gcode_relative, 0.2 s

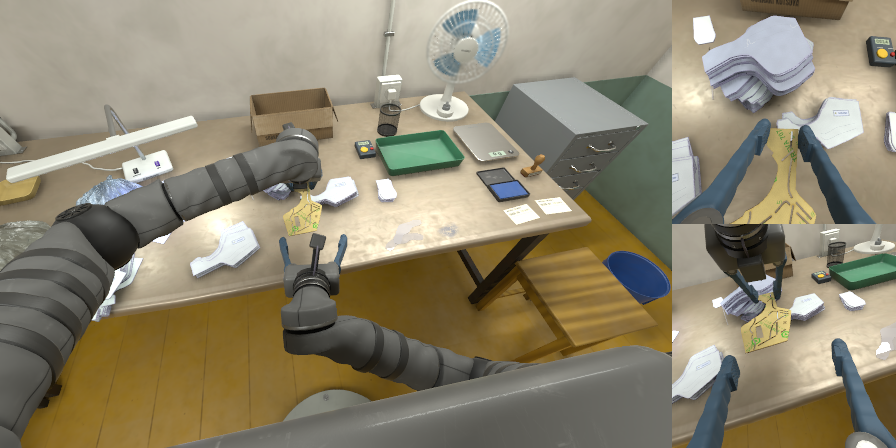R 458 -29 133, 88 -11 -45, -13 -99 0, 124. L 669 -24 125, 56 -2 -83, -7 -100 -2, 38. Camera 94 -14 670, 60 -11 -79, -18 -98 0

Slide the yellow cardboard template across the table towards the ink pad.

T2 G91 G1 X0.3 Y-9.5 Z0.6 A0.0 B0.1 C0.6 S31.6
